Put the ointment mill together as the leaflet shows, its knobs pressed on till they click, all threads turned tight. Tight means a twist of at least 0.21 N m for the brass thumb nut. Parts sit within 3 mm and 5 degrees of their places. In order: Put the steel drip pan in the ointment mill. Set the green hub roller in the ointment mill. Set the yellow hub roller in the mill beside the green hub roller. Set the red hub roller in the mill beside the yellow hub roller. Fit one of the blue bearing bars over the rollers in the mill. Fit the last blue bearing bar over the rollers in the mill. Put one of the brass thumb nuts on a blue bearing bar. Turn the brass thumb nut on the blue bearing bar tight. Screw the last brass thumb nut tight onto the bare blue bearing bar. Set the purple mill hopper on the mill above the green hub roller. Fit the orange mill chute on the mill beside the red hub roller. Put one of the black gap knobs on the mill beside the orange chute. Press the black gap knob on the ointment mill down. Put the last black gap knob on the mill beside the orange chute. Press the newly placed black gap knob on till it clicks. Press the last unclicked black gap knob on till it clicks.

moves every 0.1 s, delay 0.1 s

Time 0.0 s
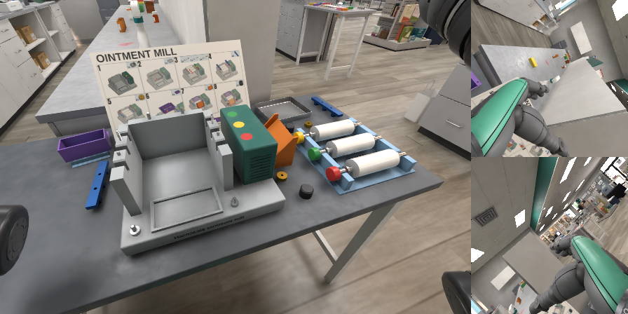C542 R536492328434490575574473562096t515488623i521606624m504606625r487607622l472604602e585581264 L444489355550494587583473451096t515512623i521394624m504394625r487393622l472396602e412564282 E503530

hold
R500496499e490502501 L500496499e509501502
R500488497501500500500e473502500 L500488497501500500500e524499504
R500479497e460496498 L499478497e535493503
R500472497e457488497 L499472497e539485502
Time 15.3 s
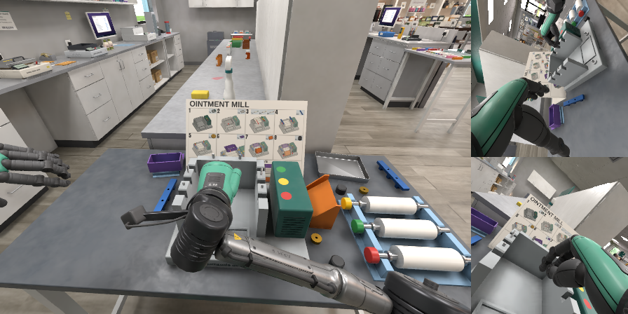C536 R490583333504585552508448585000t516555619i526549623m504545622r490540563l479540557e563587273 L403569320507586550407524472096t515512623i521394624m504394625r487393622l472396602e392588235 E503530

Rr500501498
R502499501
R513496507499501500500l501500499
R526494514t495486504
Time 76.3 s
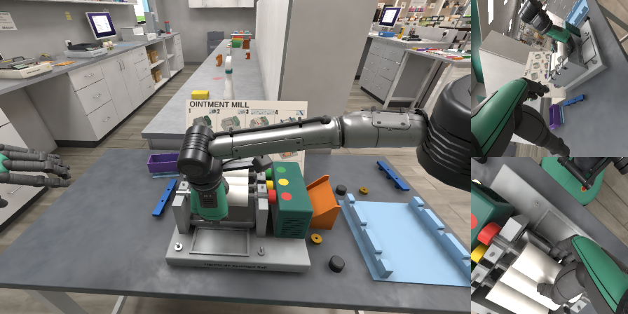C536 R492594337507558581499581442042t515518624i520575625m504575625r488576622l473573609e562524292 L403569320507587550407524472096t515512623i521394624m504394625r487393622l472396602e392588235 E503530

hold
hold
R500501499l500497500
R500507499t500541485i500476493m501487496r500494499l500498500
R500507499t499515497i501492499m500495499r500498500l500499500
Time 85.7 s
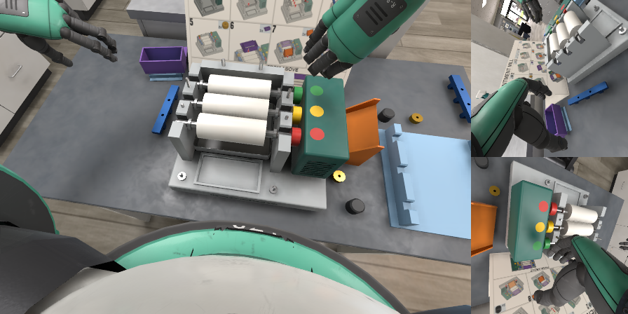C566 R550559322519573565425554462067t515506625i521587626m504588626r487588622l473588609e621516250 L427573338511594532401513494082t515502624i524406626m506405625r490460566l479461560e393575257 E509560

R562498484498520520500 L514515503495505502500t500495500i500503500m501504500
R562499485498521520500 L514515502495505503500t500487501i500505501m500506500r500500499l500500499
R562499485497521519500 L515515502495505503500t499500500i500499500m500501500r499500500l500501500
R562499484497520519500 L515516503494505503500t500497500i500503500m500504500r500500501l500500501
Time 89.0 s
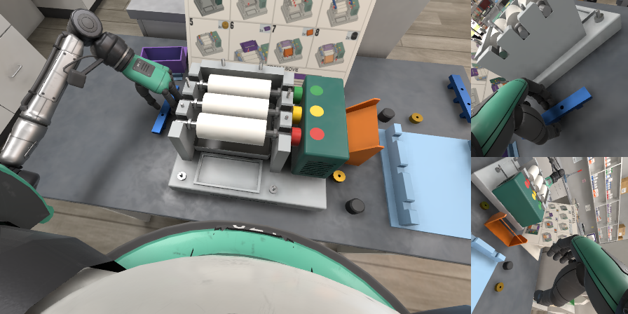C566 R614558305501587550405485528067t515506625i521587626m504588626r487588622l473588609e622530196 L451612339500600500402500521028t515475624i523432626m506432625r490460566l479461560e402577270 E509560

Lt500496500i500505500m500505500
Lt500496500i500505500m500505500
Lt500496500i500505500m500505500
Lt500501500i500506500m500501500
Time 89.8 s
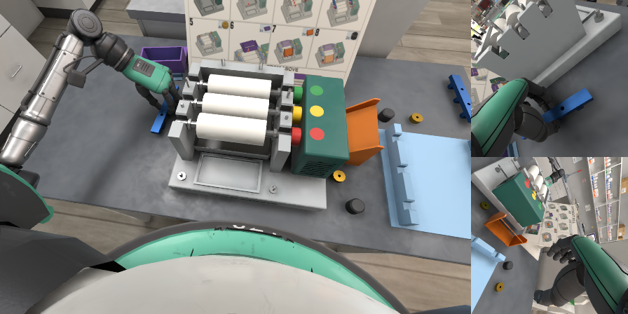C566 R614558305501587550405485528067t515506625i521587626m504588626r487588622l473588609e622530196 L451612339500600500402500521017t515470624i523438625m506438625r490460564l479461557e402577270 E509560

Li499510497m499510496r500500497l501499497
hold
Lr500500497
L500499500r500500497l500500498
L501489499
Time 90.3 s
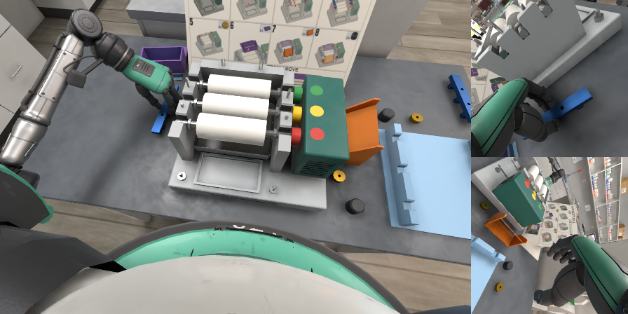C566 R614558305501587550405485528067t515506625i521587626m504588626r487588622l473588609e622530196 L451612339500600500402500521017t515470624i524438625m506438625r490460560l479460554e402577270 E509560

L502475499500499500500r500499497l500499498
L505460496
L511450491e492487509
L515444488r500499499l500499499e488480512
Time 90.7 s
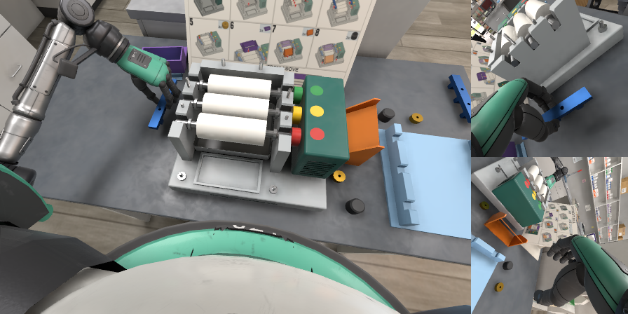C566 R614558305501587550405485528067t515506625i521587626m504588626r487588622l473588609e622530196 L453598337500600500402500520017t515470624i524438625m506438625r490459557l479459552e400574272 E509560

L517443487500499500500e486475514
L519444485e490476516
L520446484499499500500i498511496r499499499e493476517
L526453480499498500500e499483517
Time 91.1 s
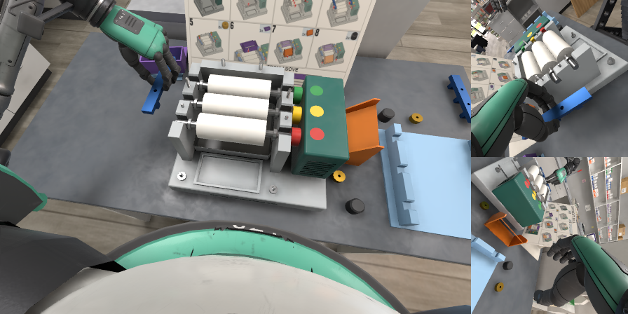C566 R614558305501587550405485528067t515506625i521587626m504588626r487588622l473588609e622530196 L460578332500600501402500519017t515470624i524438625m506438625r490458557l478458551e396564279 E509560

L533464476
L532485476500498500500
R500499500 L524504483
L513511490
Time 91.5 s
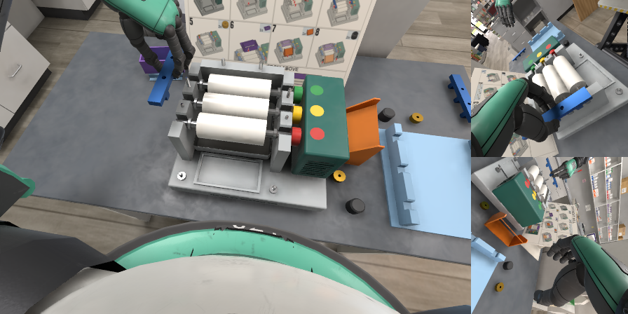C566 R614558305501587550405485528067t515506625i521587626m504588626r487588622l473588609e622530196 L472566323499600500401499516017t515470624i524438625m506438625r490458556l478458551e398563283 E509560

L505507496499500499500
hold
hold
L501501498501500499500
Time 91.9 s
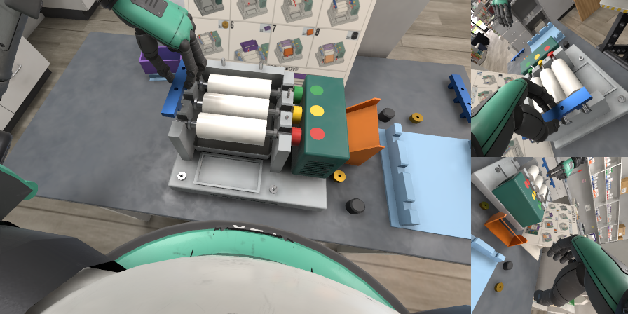C566 R614557305501587550405485528067t515506625i521587626m504588626r487588622l473588609e622530196 L474569322500600500401500516017t515470624i524438625m506438625r490458556l478458551e398564282 E509560

L501503496503500499500
L501503497
L500501499
L500502500
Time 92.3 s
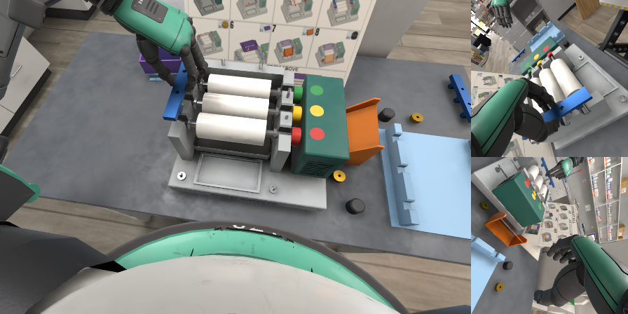C566 R614557305501587550405485528067t515506625i521587626m504588626r487588622l473588609e622530196 L475570321501600502401500516017t515470624i524438625m506438625r490458556l478458551e397565280 E509560

L500505500
L500506500
L500506500
hold
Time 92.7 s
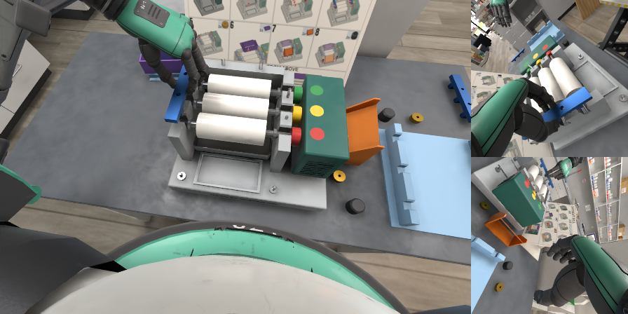C566 R614557305501587550405485528067t515506625i521587626m504588626r487588622l473588609e622530196 L475572321501600502401500516017t515470624i524438625m506438625r490458556l478458551e397566279 E509560

L500501500
hold
hold
L499504499
L499508499
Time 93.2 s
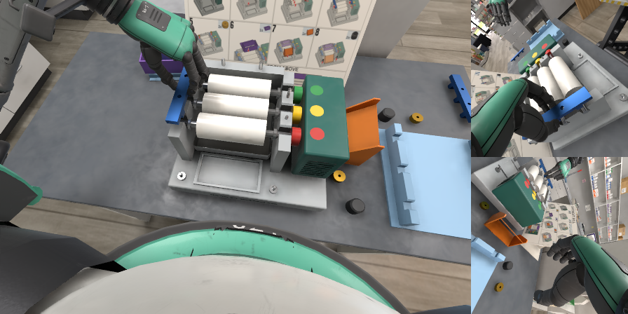C566 R614557305501587550405485528067t515506625i521587626m504588626r487588622l473588609e622530196 L475573321501600502401500516017t515470624i524438625m506438625r490458556l478458551e396566279 E509560

L499511498
L499510499t502484495i499508497m500507497
Lt501494498i500503499m500503499
L500501500t500501500i500499500m500499500
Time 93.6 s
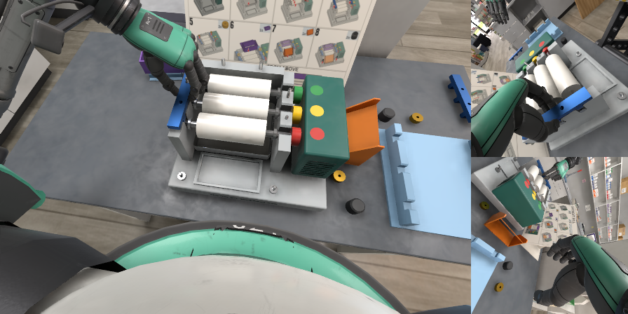C566 R614557305501587550405485528067t515506625i521587626m504588626r487588622l473588609e622530196 L474577320501600502401500516017t515470624i524438625m506438625r490458556l478458551e396567276 E509560

Lt500501500i500499500m500499500
L500498500
Lt500500499i500499500m500499500
L500498500t500503500i500496500m500496500
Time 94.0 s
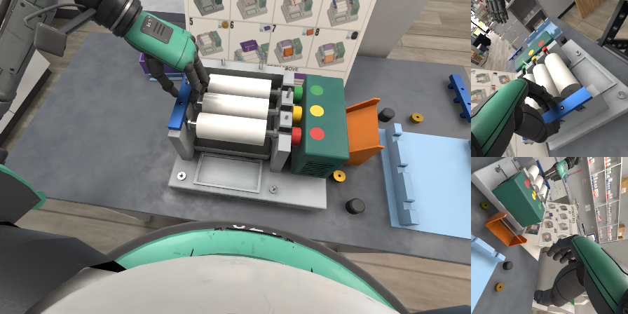C566 R614557305501587550405485528067t515506625i521587626m504588626r487588622l473588609e622530196 L474577321501600502401500516021t515472624i524436625m506436625r490458556l478458551e396567277 E509560

Lt500506500i500494500m500494500r500500503l501502502
Lm500494500r500501504l500501503
Lt500503500i500497500r500502507l501502506
Ll500501504
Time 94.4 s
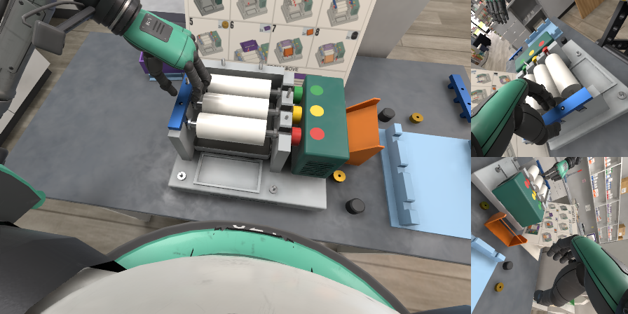C566 R614557305501587550405485528067t515506625i521587626m504588626r487588622l473588609e622530196 L474577321501600502401500516032t515477624i524430625m506430625r490459559l478460554e396567277 E509560

Li500499500r500500504l500500503
Rt500498500i500503500m501501500r500498500 Lr500500502l500500502
Rt500493500i501509500m501505500r500483496l500494501 Lr500500502
Rt500487499i502511500m502512500r501460478l504468497
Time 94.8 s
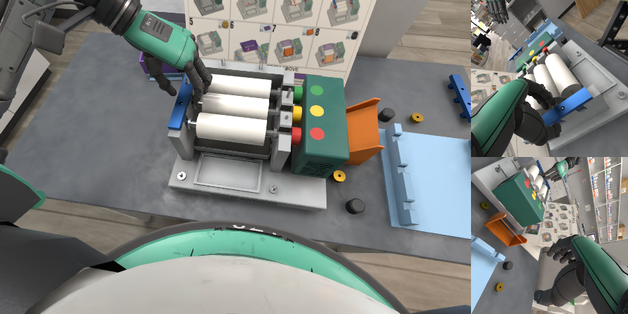C566 R614557305501587550405485528069t515505625i521589626m504588626r487587622l473588609e622530196 L474577321501600502401500516033t515477624i524429625m506429625r490460564l478460558e396567277 E509560

Rt500485499i503515499m502516500r502458459l507451475 Lr500500501l501500501
Rt500488498m502513499r503473451l505461452
Rr502491467l502485458
Rl499501475
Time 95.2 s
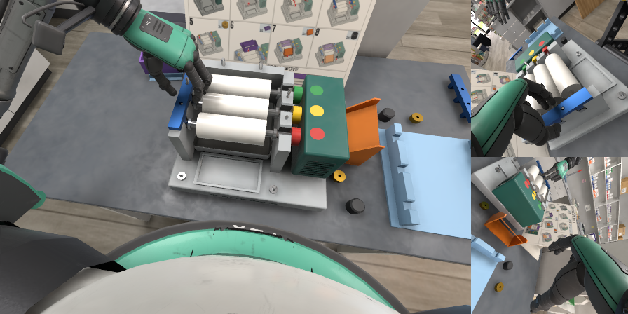C566 R614557305501587550405485528096t515488623i524605624m506605625r490541574l479536574e622530196 L474577321501600502401500516033t515478624i524429625m506429625r490460566l479461559e396567277 E509560

Rm500501500r500500496l500501494
Rl501500498
Rl501500498
Rl500500498
hold
Rl500501500
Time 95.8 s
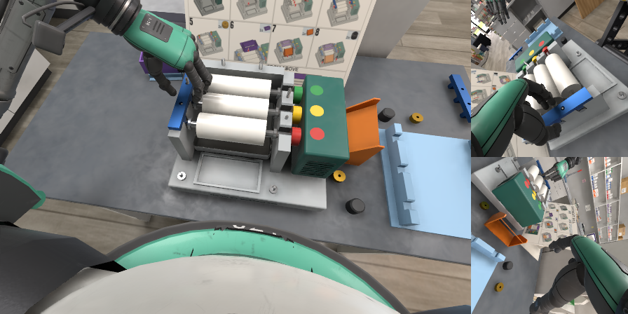C566 R614557305501587550405485528096t515487623i524606624m507607625r490541566l479539560e622530196 L474577321501600502401500516034t515478624i524429625m506429625r490460566l479461559e396567277 E509560

R500500500500501500500t500502501i500498501m500497500l500501500 L500498500
R505505505500510503500 L500488500
R510511511499521506500t500505501i500496501 L498477501
R513515514499527508500t500506502i500498501 L489472510505498497500
R513515514500529507500t500516503i499494502m500494501r500500498l501500498 L478476522510496492500
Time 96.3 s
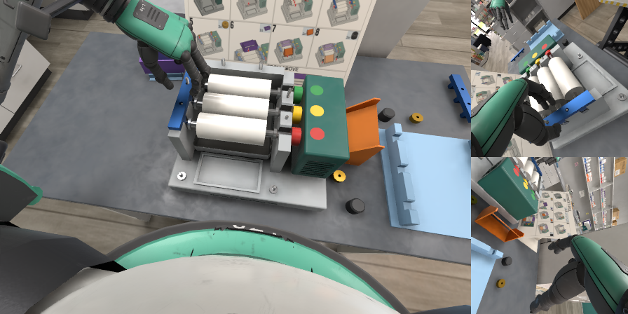C566 R618561308507588548416479550096t515492624i524602625m507604625r490541566l478539560e621529194 L473569322502600505401501515034t515477624i524429625m506429625r490460566l479461559e395564279 E509560

R513514514500529507500t500503500i500497500m500495500r500499500l501500500 L467487532514494489500
R512514514500529507500t501510501i500495501m500494500r500500499l500500499 L462499537516493487500
R513514515500529508500t500495499i500503499m500499500r500500501l500500501e501495501 L462506539517493486500
R514515515500529508500t500500499i500498499m500496500e502493504 L463509538517493487500e501519472
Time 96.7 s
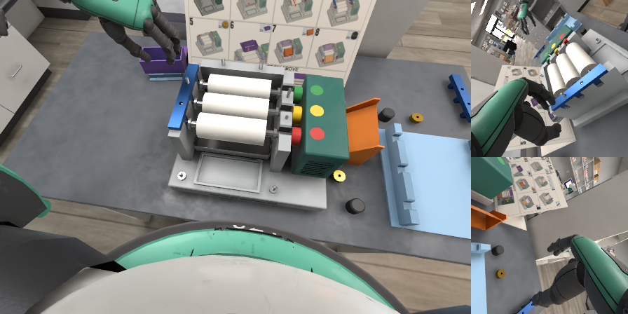C566 R624568314516589542445473579082t515501626i524598626m507598625r490540565l479539559e621528193 L459567338518595526402517508034t515477624i524429625m506429625r490460566l479461559e390566268 E509560

R514514516500529507500i500498499e504491509 L469508532515494489500
R513516515499529507500i500497499m500495500e505494513 L477508524511496492500
R513513516500529507500t500503500i500496500m500496500 L487503514506498496500
R513516516500529508500t500509501i500495501m500495500r500500499l500500499 L495502505502499499500
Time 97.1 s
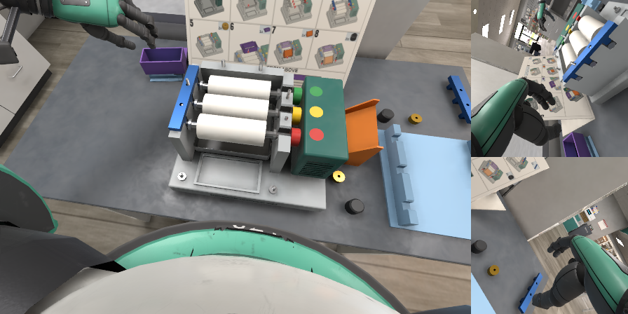C566 R630575320522592533484471594079t515500624i523595625m506593625r490540566l479539560e623525198 L449570348527587542404528505034t515477624i524429625m506429625r490460566l479461559e392572262 E509560

R514514516500529507500t500501500i500498500m500499500r500499500l501500500 L500499501
R515513516500530507500t500503500i500496500m500496500r500500501
R516513516500530507500m500496500r500500501
R516514517500530507500t500503500i500496500m500495500
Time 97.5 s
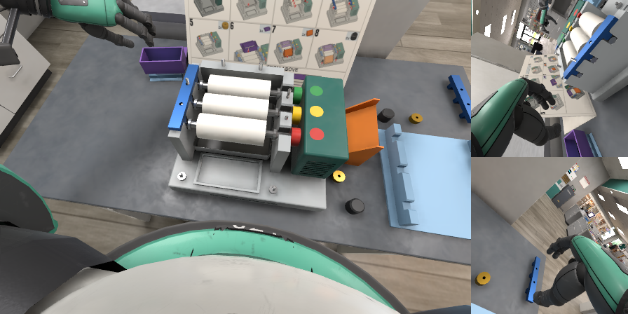C566 R635581326523595523526471592070t515505625i523590626m506588625r490540566l479539560e626527208 L449570349527586542404528505034t515477624i524429625m506429625r490460566l479461559e392572262 E509560

R515514516500529507500t500503500i500496500m500496500
R515515516499529507500i500496500m500495500
R515515515499529507500t500503500i500496500
R515514516499529507500t500503500i500496500m500495500
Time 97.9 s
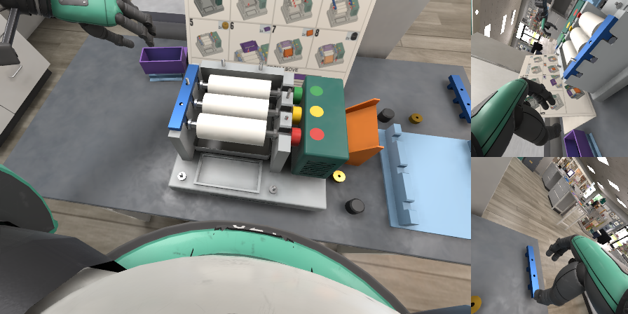C566 R642587332520597513563477574062t515508625i523585626m506583625r490540566l479539560e627528224 L449570349527586542404528505034t515477624i524429625m506429625r490460566l479461559e392572262 E509560

R515514516499529507500t500503500i500495500
R515515516499529507500t500503500i500495500m500495500
R515514515500529507500t500503500i500495500e491502542
R516514515500529507500t500505500i500495500m500496500
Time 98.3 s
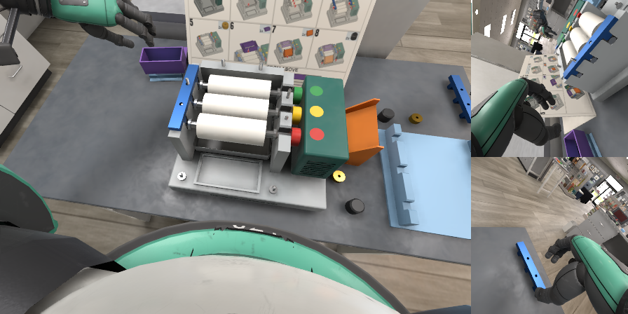C566 R647594337513599505590486542053t515511625i523579626m506578625r490540566l479539560e625529241 L449570349527586542404527505034t515477624i524429625m506429625r490460566l479461559e392572262 E509560

R516513515499529507500i500495500m500497500
R515515515499528507500t500504500i500495500m500496500
R515514514499527507500t500505500
R514513513500526506500m500498500
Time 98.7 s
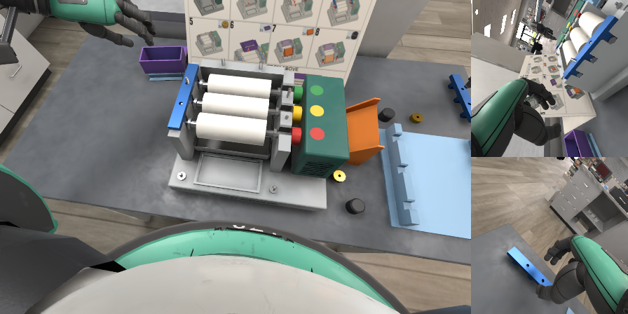C566 R653600343503600500600497504042t515516625i523573626m506573625r490540566l479539560e617532259 L449570348527586542404527505034t515477624i524429625m506429625r490460566l479461559e392572262 E509560

R509508508500517504500t500505500
R504503502500507501500t501510498i500494499m500495499r500500498l500500498
Rt500502500i500499500m500499500r500500499l499500500
Ri500501500m500501500
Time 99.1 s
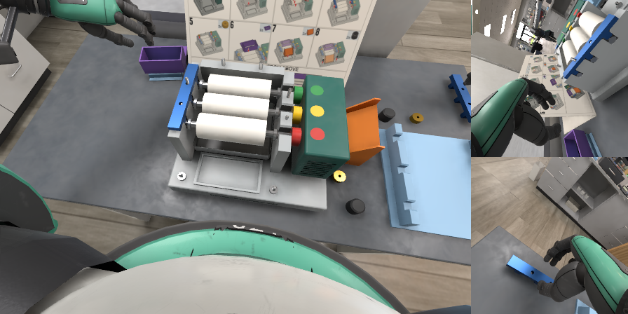C566 R655602345500600500599500488031t516524624i523569625m506570625r490540565l479539559e612534266 L449570348527587542404528505034t515477624i524429625m506429625r490460566l479461559e392572262 E509560

Rr500500501l500500501
hold
R500503499
R499509494
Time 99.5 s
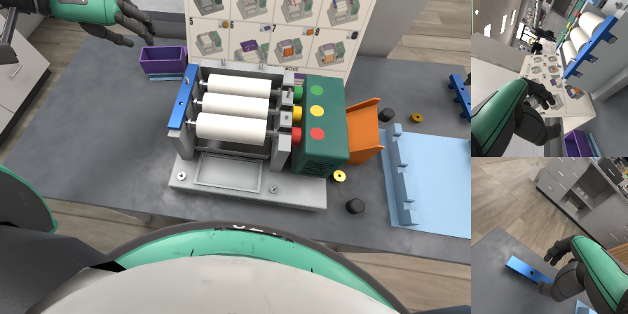C566 R656602345500600500599500489037t515521625i523572625m506573625r490540566l478539560e613534266 L449570348527587542404528505034t515477624i524429625m506429625r490460566l479461559e392572262 E509560

R498515491500499500500
R498519493
R499520497
R500517500
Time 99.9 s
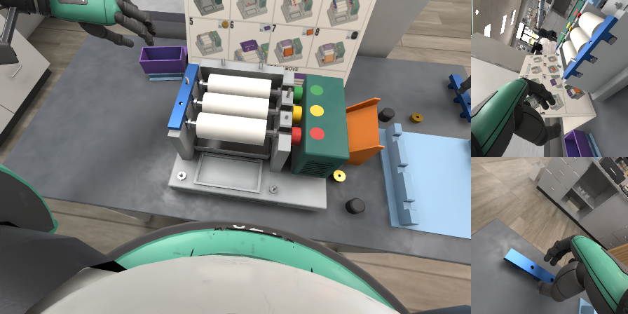C566 R655609343500600500599500490037t515521625i523572625m506573625r490540566l479539560e613537264 L449570349527586542404528505034t515477624i524429625m506429625r490460566l479461559e392572262 E509560

R500512500
hold
hold
hold
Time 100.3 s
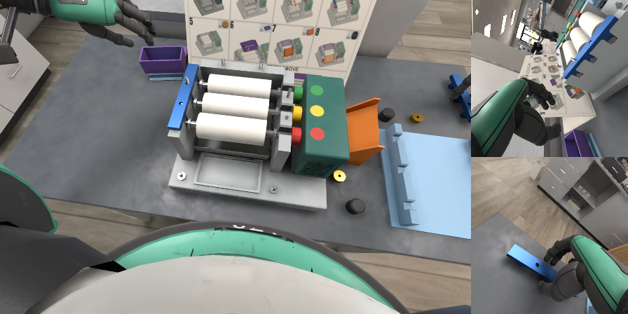C566 R655612343500600500599500489037t515521625i523572625m506573625r490540566l479539560e613538265 L449570349527586542404528505034t515477624i524429625m506429625r490460566l479461559e392572262 E509560

Rt500507500i500495500m500495500
hold
Rt500507500i500495500m500495500
Rt500506500i500495500m500495500
Rt500505500i500495500m500495500
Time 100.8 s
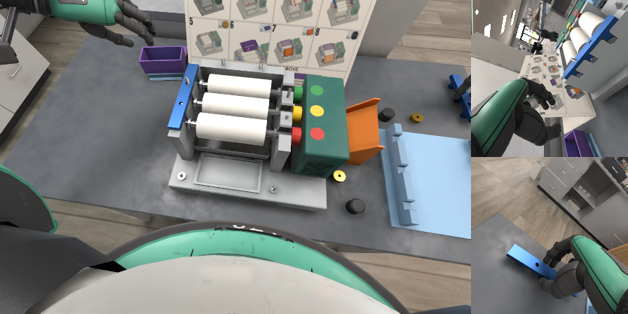C566 R655612343500600500599500489024t515528625i523567625m506567625r490540566l479539560e613538265 L449570348527586542404528505034t515477624i524429625m506429625r490460566l479461559e392572262 E509560

Rt500500499i500495500m500495500
Rt500504499i500498500m500499500
Rt501513496i499495498m500496498r500500498l500500498
Rt502523493i499493497m500493496r500500497l501500497
